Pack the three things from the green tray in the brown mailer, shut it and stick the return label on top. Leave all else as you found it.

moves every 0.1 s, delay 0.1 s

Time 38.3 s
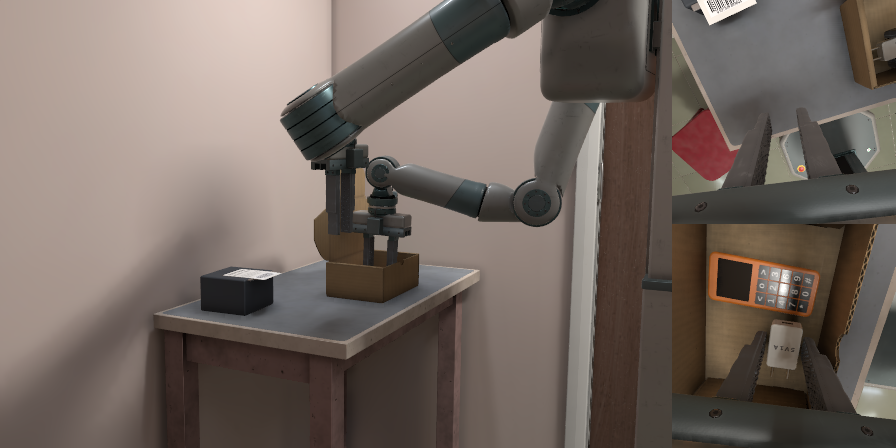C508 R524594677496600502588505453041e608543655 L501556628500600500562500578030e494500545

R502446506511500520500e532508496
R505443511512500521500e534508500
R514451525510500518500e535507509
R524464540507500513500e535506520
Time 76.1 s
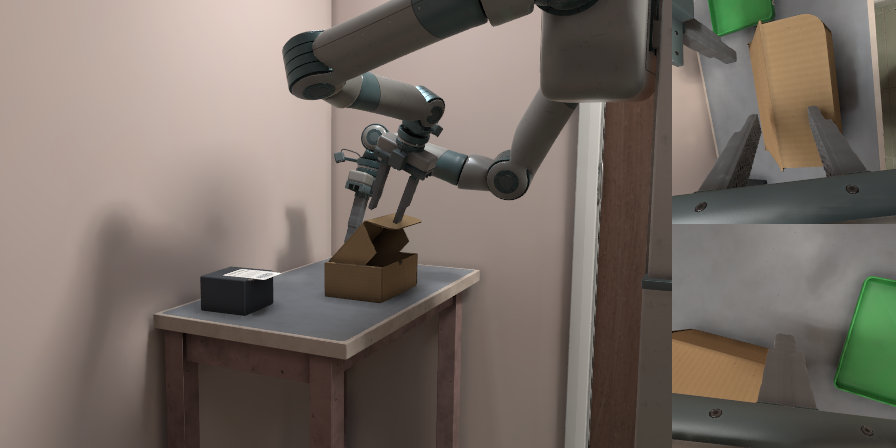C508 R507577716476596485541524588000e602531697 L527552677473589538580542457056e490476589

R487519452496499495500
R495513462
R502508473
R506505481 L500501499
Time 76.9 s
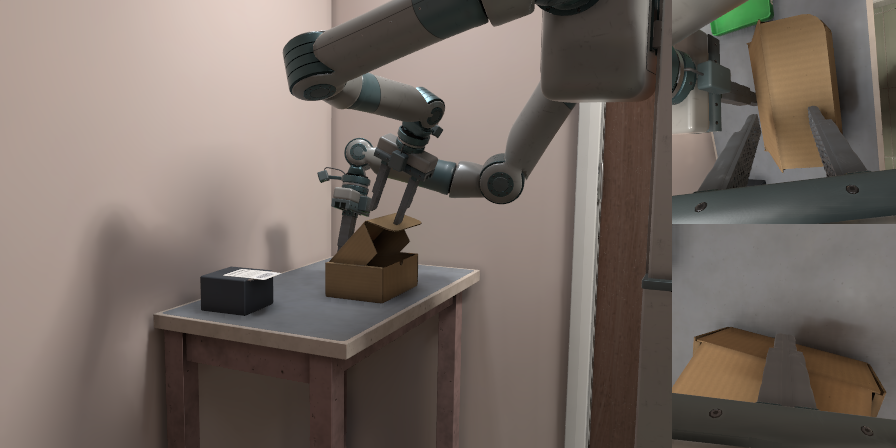C508 R503585695482596480541526587000e596532687 L527554677474589538580542457056e491476589

L496519502
L496519502
L496519502
L496519502
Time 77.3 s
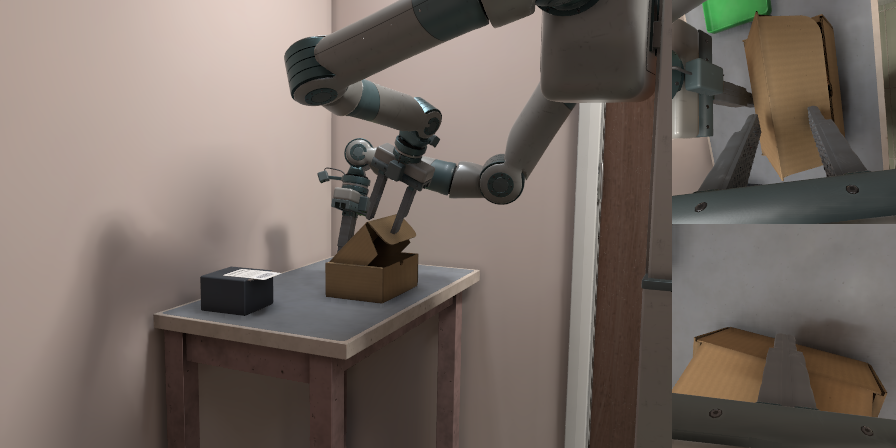C508 R503585695483596480541526587000e596532687 L525559678473589538580542457056e491479589

L496519502
L497519502
L499519500
L501519499
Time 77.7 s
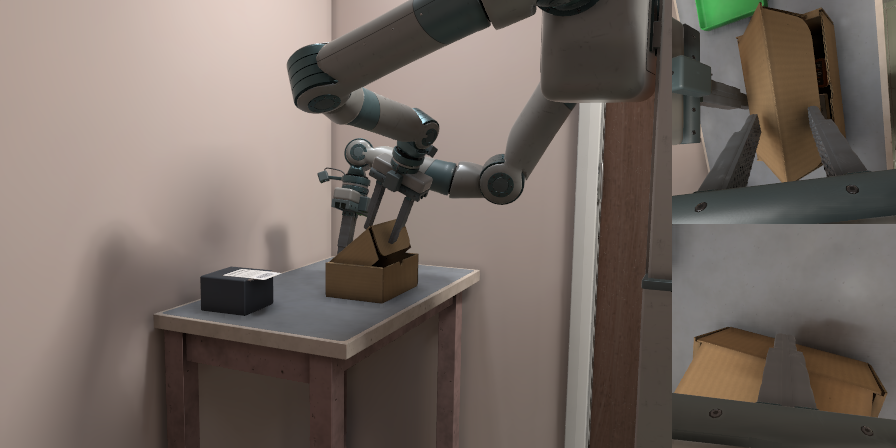C508 R503585695483596480541526587000e596532687 L524565678474589538580542457056e493482588

L503518497
L505517497500500500497
R502500498 L504513497500500500497
hold
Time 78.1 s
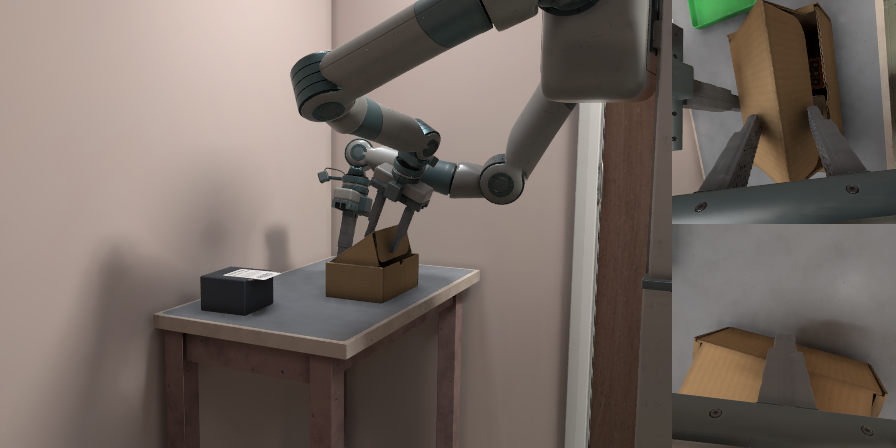C508 R503585695482596480541526587000e596532687 L525570678473588538580543457055e494486588

hold
hold
hold
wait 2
L503506498498500496509
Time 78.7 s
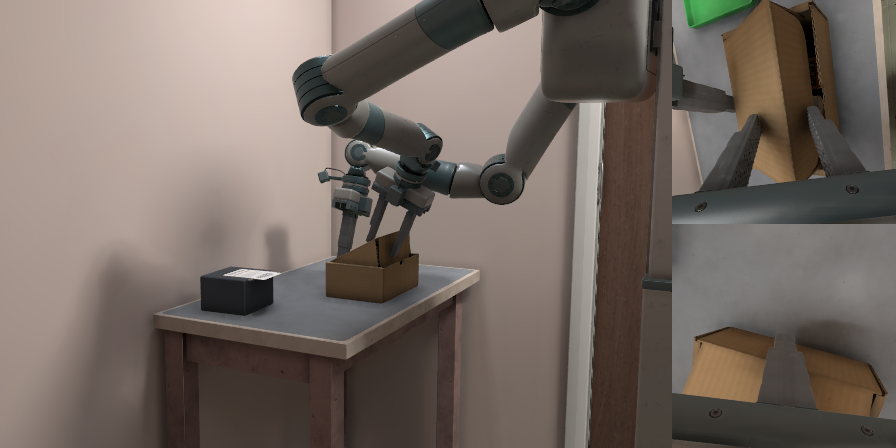C508 R503585695482596480541526587000e596533687 L525571678473588538579543457055e495487588

R502499499 L507510496496500493520
R502492504 L510514495495500489500
R502485509 L512514493494500488511e499498499
R503477515 L513516492493500485500
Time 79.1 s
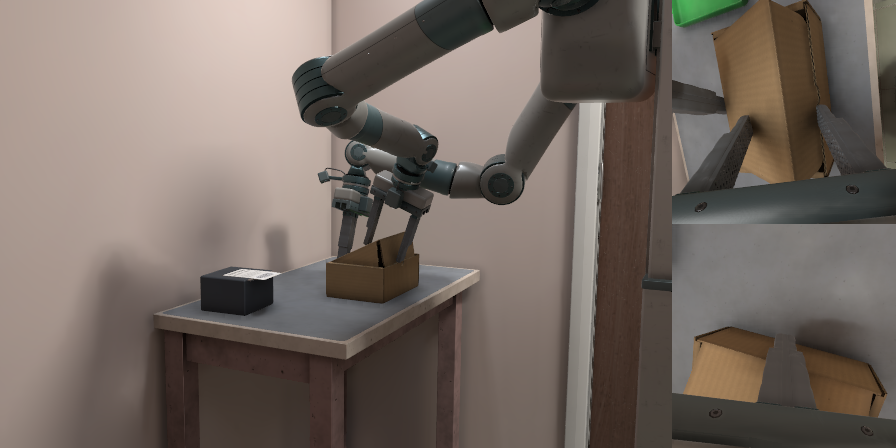C508 R503585695483596480541526587000e596533687 L527574677478591535582536456086e495487588

R503474517 L512515493492500484500
R503474518 L510514494492500485500
R502477516 L507510496493500488500
R502483511 L505506497495500492500
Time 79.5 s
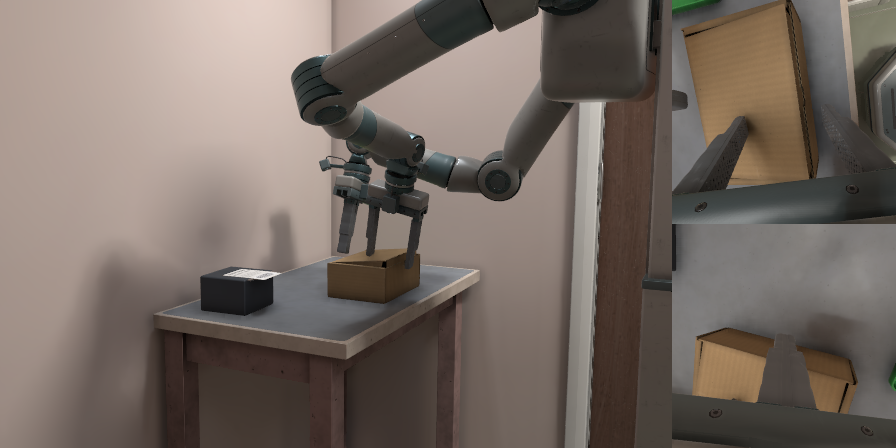C508 R504577701483596480541526587000e596531690 L530579675493596528586520454086e495487587

L503503498
hold
hold
L502501499500500499500
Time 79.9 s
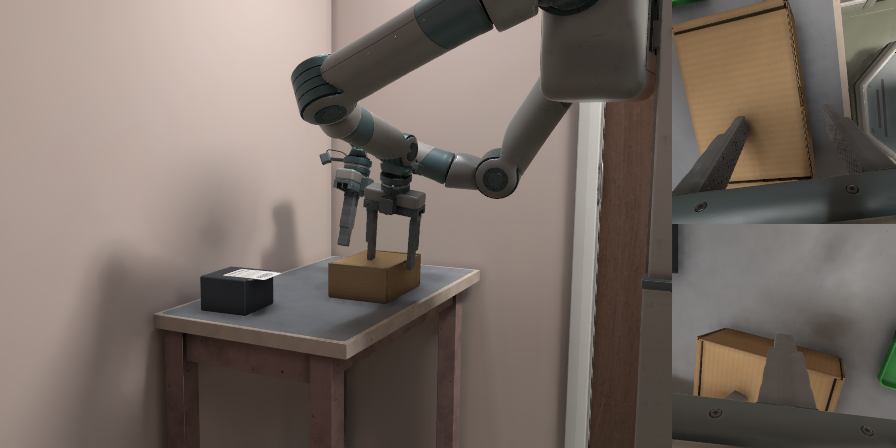C508 R504574703483596480541526587000e595530692 L530580675497597525587514453086e495486588

hold
hold
L502500499
R501497499 L501498498
R501489499501501501500 L497489495501500501500
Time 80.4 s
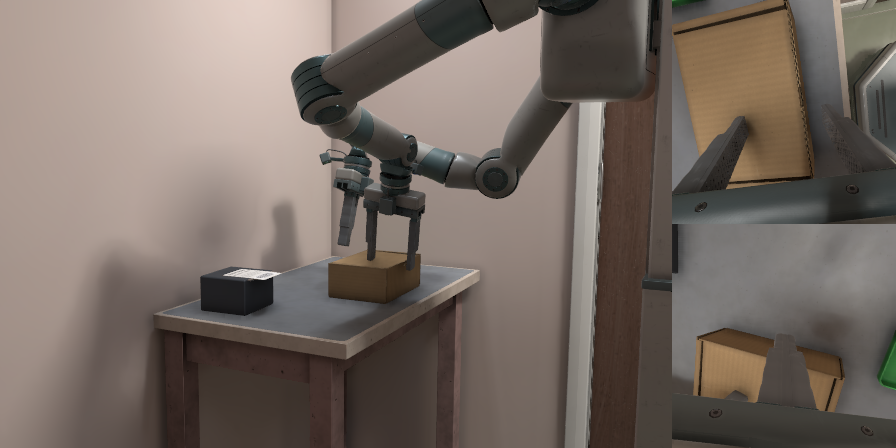C508 R504574703483596480541526587000e595529692 L530580675498597525587514453086e495486588

R500479499502502502500 L492478492501500502497
R501465497503505504500 L483462486503500506500
R503456494504508506500 L476450481505500509494
R508456486506512509500 L466448473508500514500
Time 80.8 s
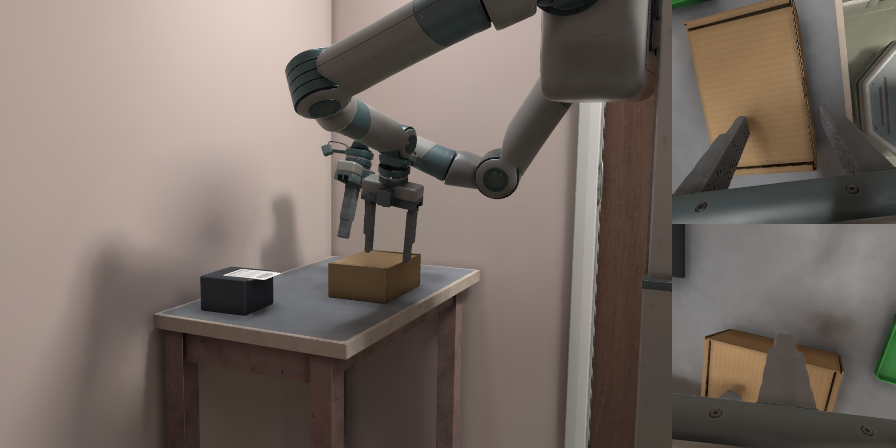C508 R504568703480596482543525587000e595530692 L528573673495596526587518454077e492484585

R513461478508515511500 L457453467511500519493e477474459
R516471473509516512500 L449467462513500525500
R517479473509515512500 L443479458516500530493
R515486478507512510500 L440487457518500533500
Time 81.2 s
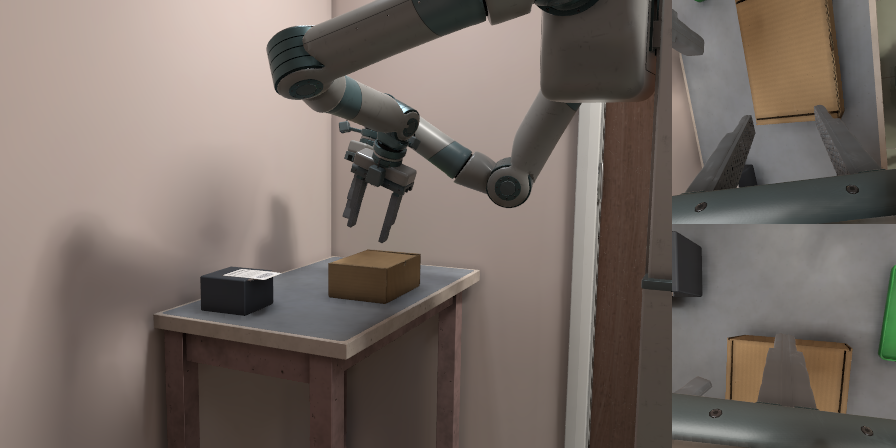C508 R507556697467594494553524581000e601534687 L514560663475590537581540457063e485476573

R512491483505510507500 L439490456519500535493e499520435
R507494489503506505500 L439490455519499536500e504522435
L440489455520499536493e508523436
L442493455520499536500e513526439
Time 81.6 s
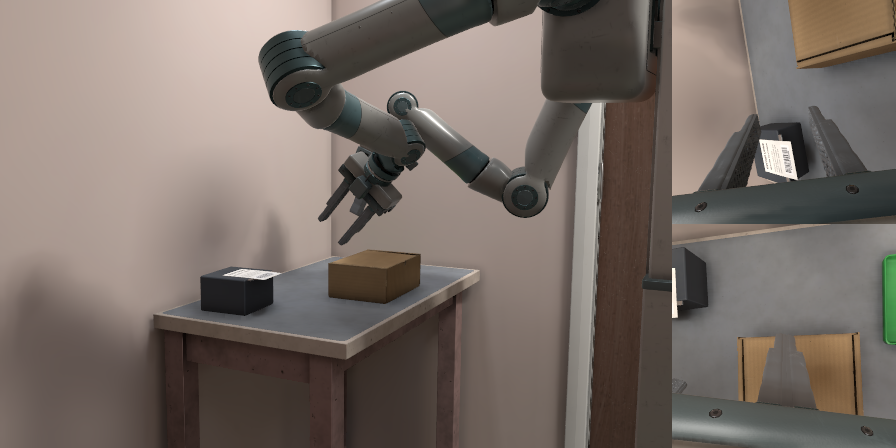C508 R511554692459591503559524577000e608539680 L495558649446567552560573468049e484480554

L446499456519500535493e517528445
L453512461517500532500e520532459
L462524466515501528493e522536475
L474529475511501522500
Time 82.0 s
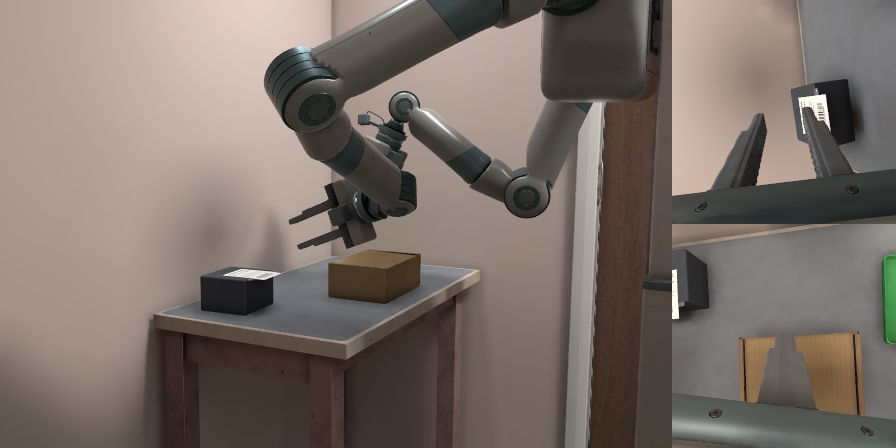C508 R511553691459591504559524577000e608540679 L478558636428533561530594485035e488488536

L483528482508501516493
L491518490505501510500
L496510495503500505497
L499503498501500502500
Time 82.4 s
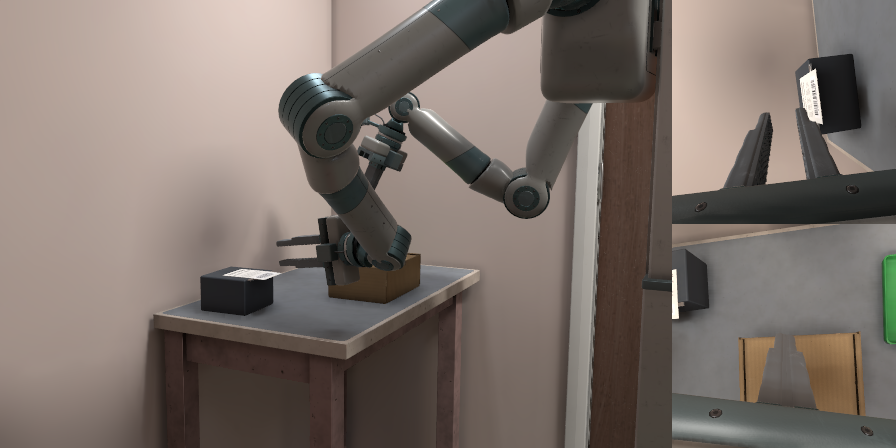C508 R511554691459591504559524577000e608540679 L471567630425514564513599494025e494498533

hold
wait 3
L501499501
R502500501 L501499503
hold
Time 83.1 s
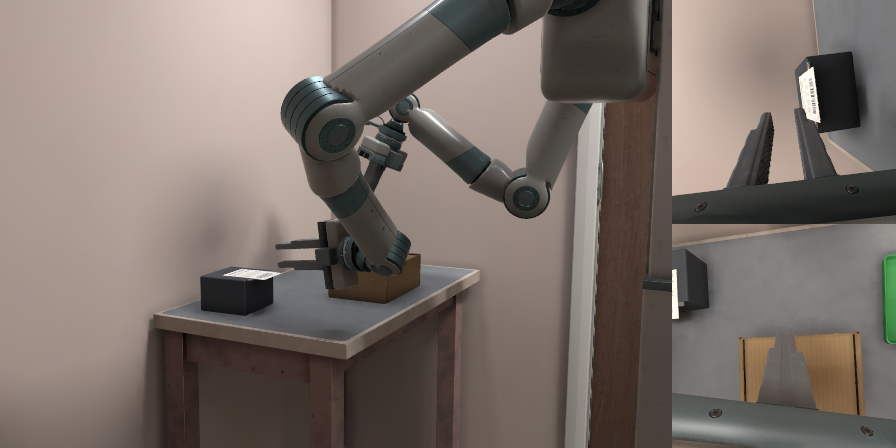C508 R511554691459591504559524577000e608540679 L471567630424513564513599494025e494499533

hold
hold
hold
L500507501
L499516503
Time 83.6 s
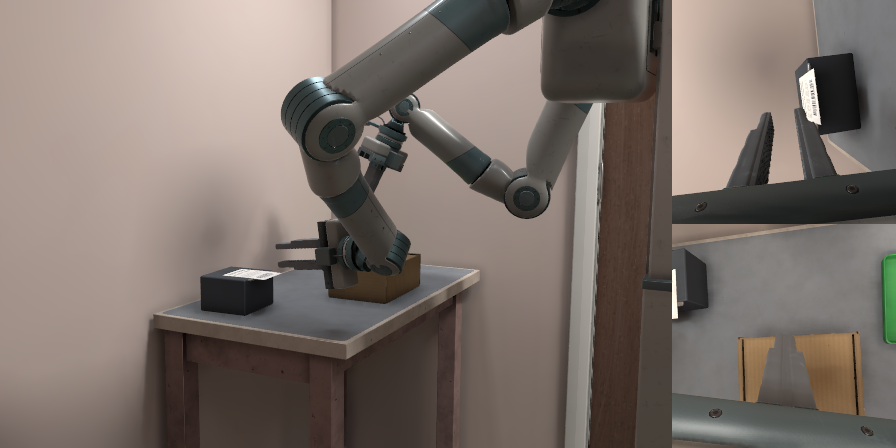C508 R511554692459591504559524577000e608540679 L471567631424513564513599494025e494499534

L497524505
L496527506500499500500e509515517
L493524508
L490519510499499500497
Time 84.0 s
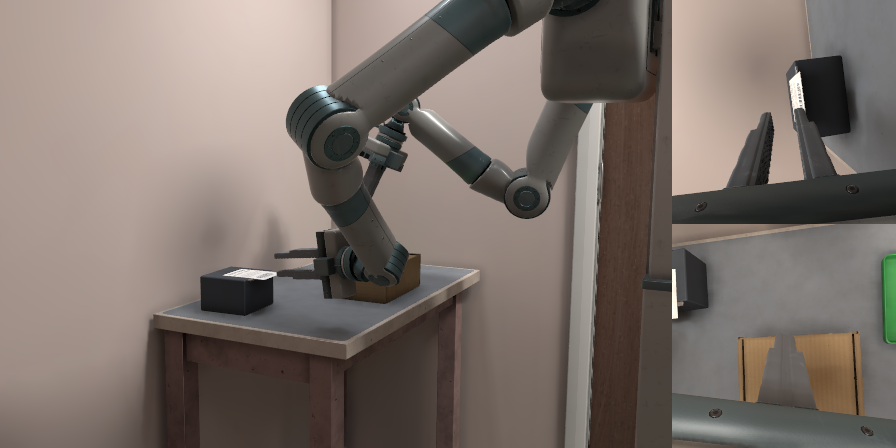C508 R511554692459591504559524577000e608540679 L470573632424513564513599494025e497503536

L488512512
L486507513
L486503513500500500500
L486502511
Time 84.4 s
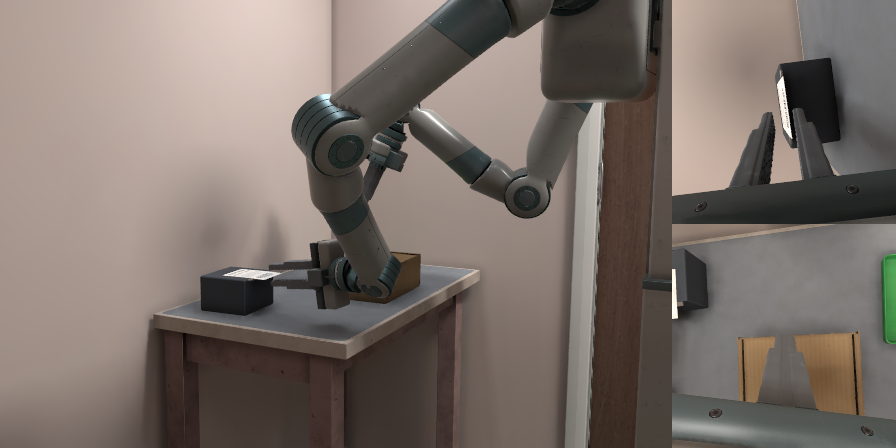C508 R511554692459591504559524577000e609540679 L467578636424513563512599494022e498505541

L491501508
L495500505
hold
L500499501500500500493
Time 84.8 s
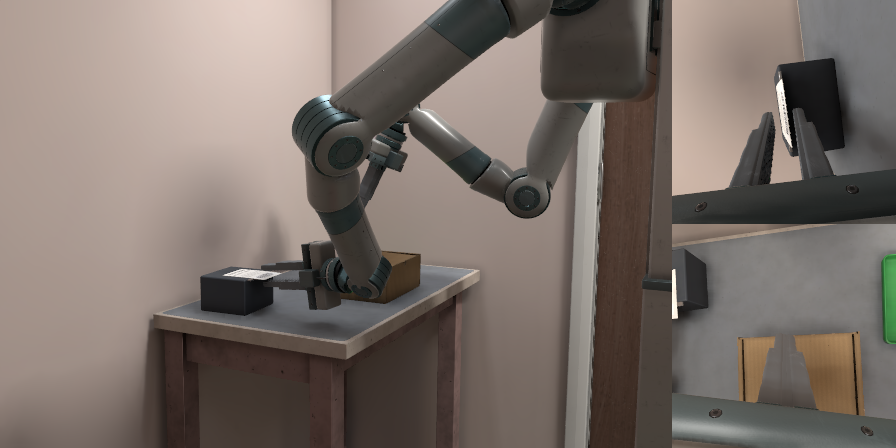C508 R511554692459591504559524577000e609540679 L463579638424513564512599494022e498505543

hold
L501499500500500500494
hold
L501499499500500500497
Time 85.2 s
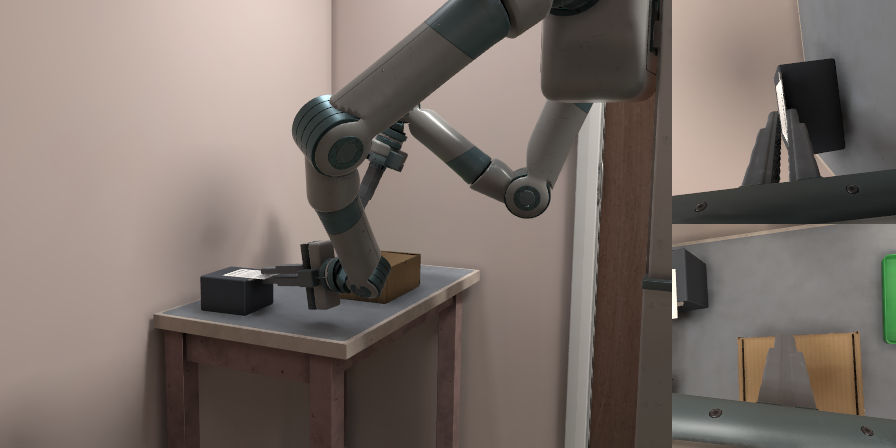C508 R511554692459591504559524577000e609540679 L462579639424513564512599494008e498505544

hold
L501499499500500500497
hold
hold
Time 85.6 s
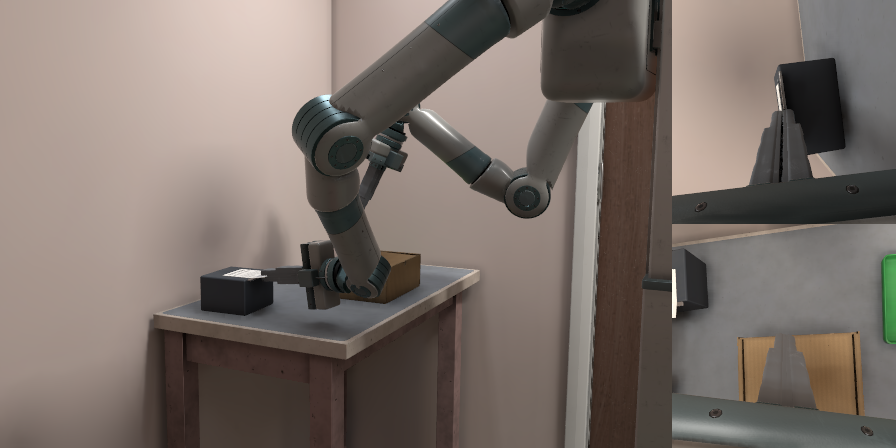C508 R511554692459591504559524577000e609540679 L462579639424513564512599494000e498505543

hold
L501493500e496495502
L500487501
L499481501
L498478501
L498475501
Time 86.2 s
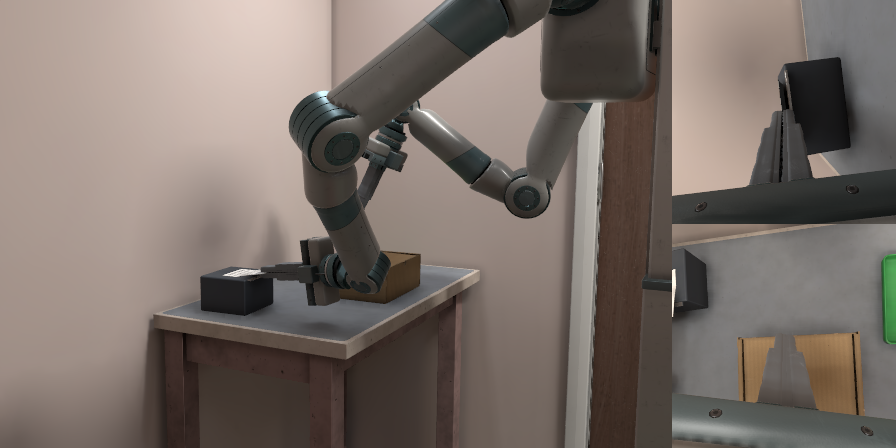C508 R511554692459591504559524577000e609540679 L462577639424514563513599494000e496503543

L500472501
L503467502e489482494
L510463505e489482496
L525470513e494492506
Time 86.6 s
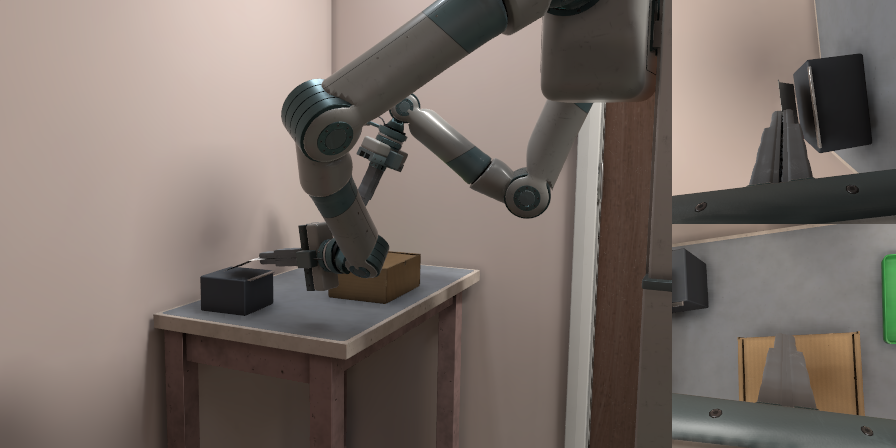C508 R511554692459591504559524577000e609540679 L462569639424514563513599494000e494499540

L539480522500501501500e502505516
L552491530e509517527
L557497534e514523533
L559500535500501500500e517525536
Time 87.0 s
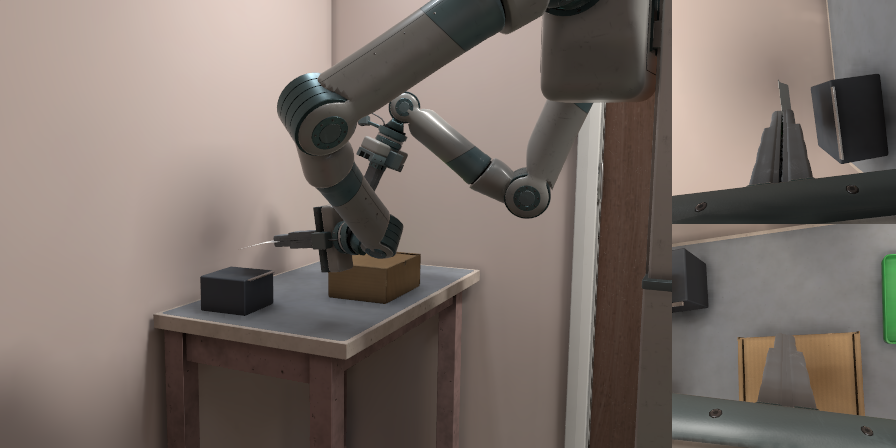C508 R511554692459591504559524577000e609540679 L471562644424514564512599494000e493498543

L559500536e520526538
L559501535500501500500e522525539
L559501535e524525540
L559501535501501500500e526525540
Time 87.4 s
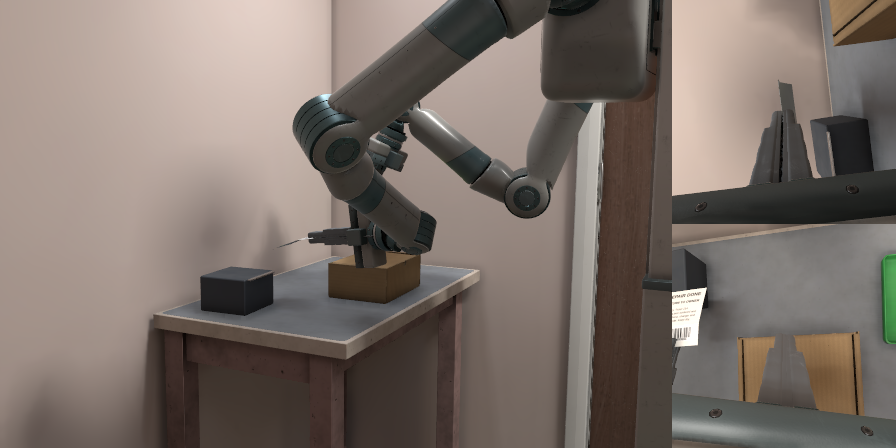C508 R511554692459591504559524577000e609540679 L489562655425514564512599494000e498506554

L559501535501501500500e528524540
L559501535500502500500e531523540
L559501535e533522540
L558501535e535521540
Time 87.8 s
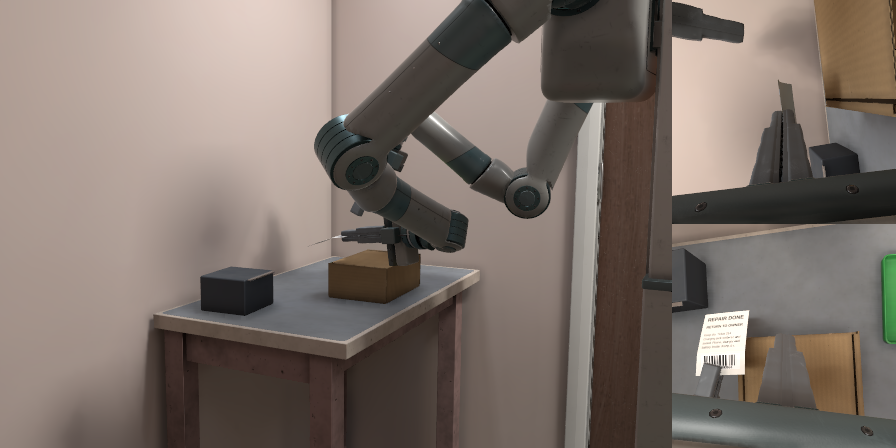C508 R511554692459591504559524577000e609540679 L506563666426513565512599494000e507513567

L556501533e536519539
L549500529500501500500
L539500522
L525499514
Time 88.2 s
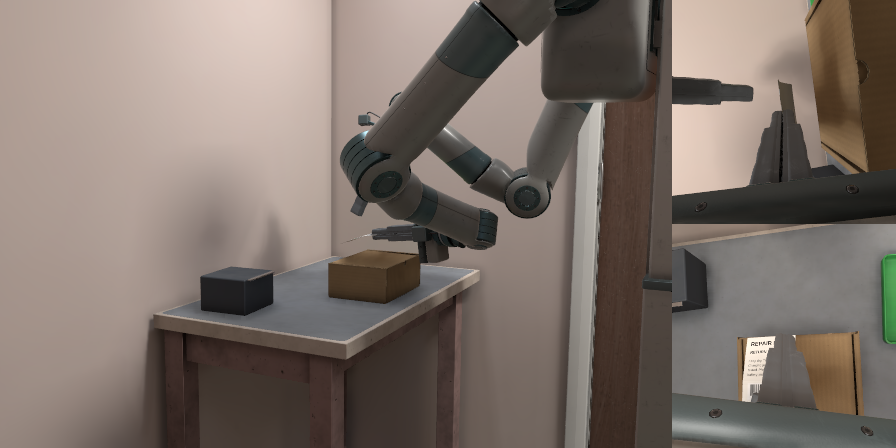C508 R511554692459591504559524577000e609540679 L523563677426514566512599493000e518520579

hold
L505499502
L502499500
hold
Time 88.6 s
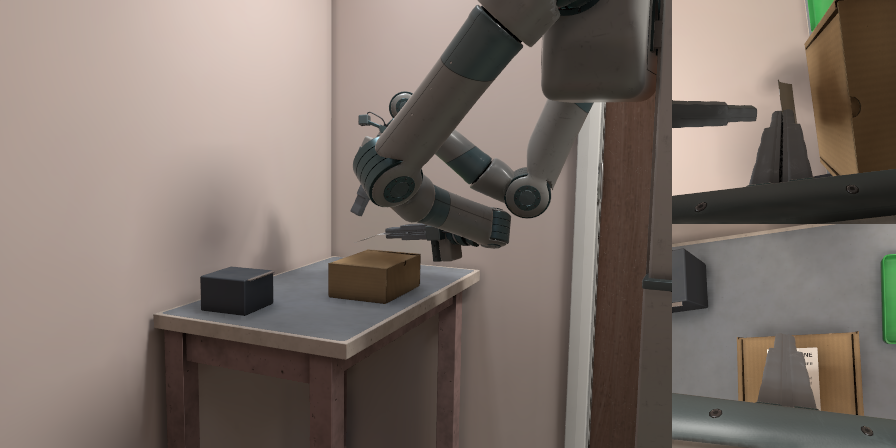C508 R511554692459591503559524577000e609540679 L530563680426514566512599493000e522522582

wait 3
L501499498
hold
hold
L500505498
R501501499 L500511498
R501510498 L500516498
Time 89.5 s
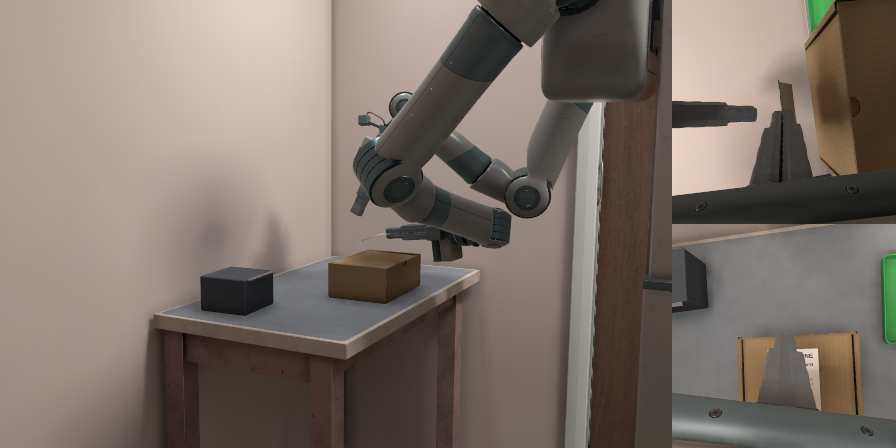C508 R511554692459591503559524577000e609540679 L530563680427514567512599493000e522522582

R502521497 L500518498
R502531496 L500518499500501500500e505504501
R503536496500499499500 L500518499
R503539496 L500518499
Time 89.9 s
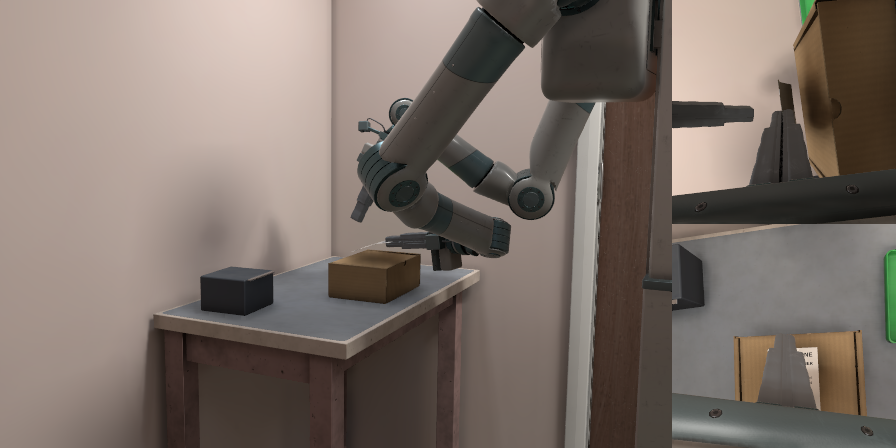C508 R511559691459591503559524577000e611541678 L530569680427514567512599493000e524524581

R503539496 L499517499
R503535496 L500512499
R502529496
R501521498 L501502498
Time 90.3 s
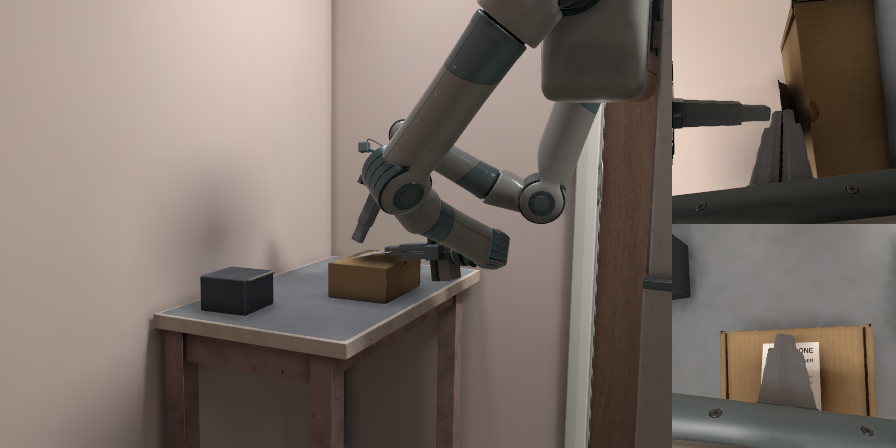C508 R512571690460592503559523577000e616543676 L529574680427513567512599493000e526525582

R501516498
R501510499
hold
hold
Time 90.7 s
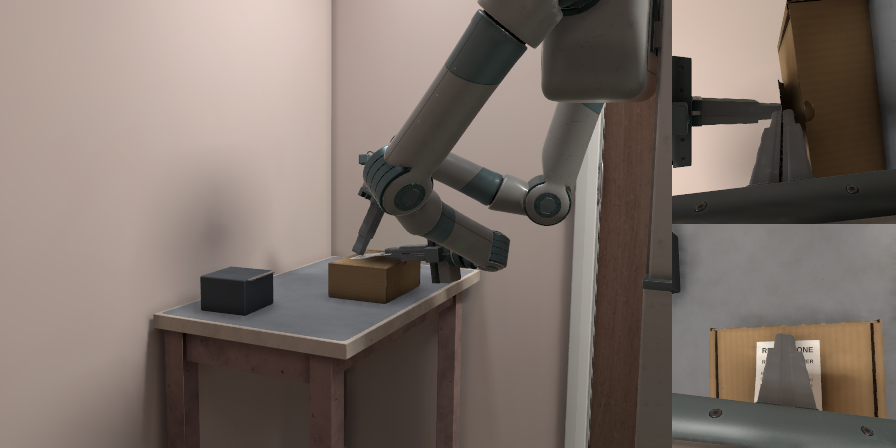C508 R512577690460592503559523577000e618543674 L529575680427514567512599493000e526525581

hold
hold
L501498499501500500510
L501496499501500500509
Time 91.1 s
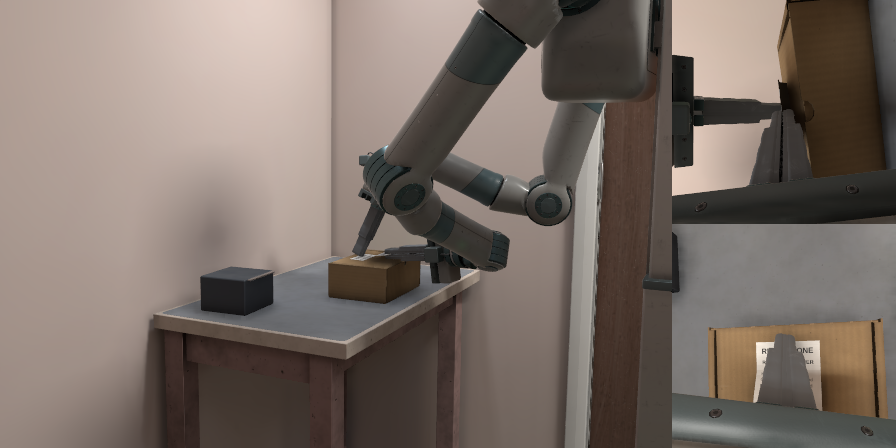C508 R512577690460591503559523577000e619543674 L529575680427514567512599493000e526525581

hold
L501497499
L506497494
L512497489
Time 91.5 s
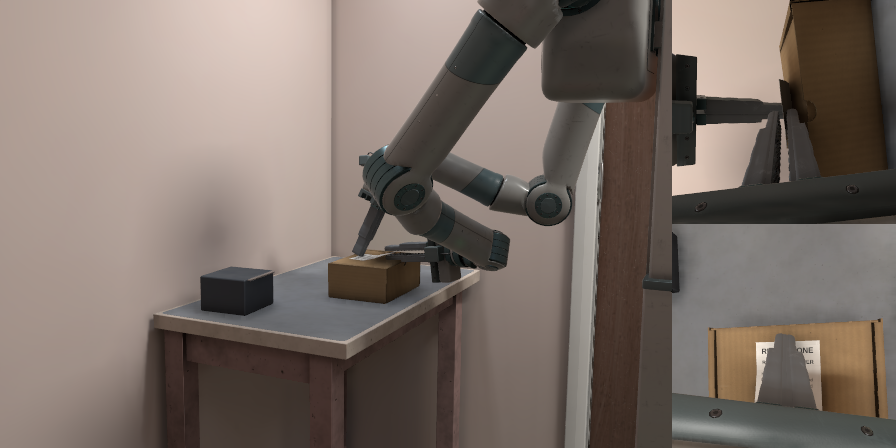C508 R512577690460591503559523577000e619543674 L529574680427513567512599494008e526525581

L517496484
L520496481500500500503
L521494480e509512481
L522492479500500500515e512515476
